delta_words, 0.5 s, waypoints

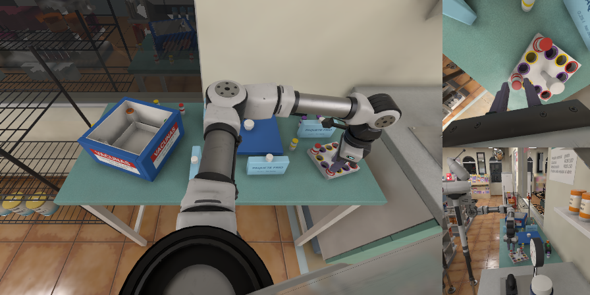R 372 530 348, 0 100 0, 47 0 88, 31. Base. Head -16 52. Camera 597, 0 79 62, 100 0 0

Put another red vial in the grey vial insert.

R left 89 up 56 away 51 tipaway 0 B500500500
